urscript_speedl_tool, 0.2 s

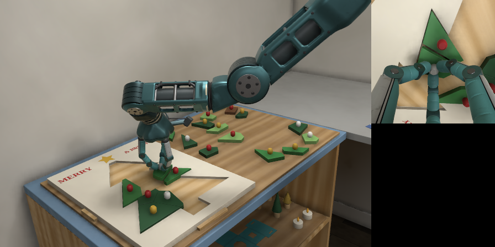R -102 510 929, 3 100 7, -35 7 -93, 10, tips 0 -13 151, 13 7 152, -11 6 152. Base. Camera 566, -2 39 92, 100 6 0

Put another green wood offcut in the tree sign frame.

speedl(in_tool([0.003, -0.003, 0.022, 0.00, 0.00, 0.00]), a=5)
rq_move(255)
set_thumb([0.000, 0.000, 0.000])
set_index([-0.004, -0.003, -0.005])
set_middle([0.000, 0.000, 0.000])
set_base([0.000, 0.000, 0.00])
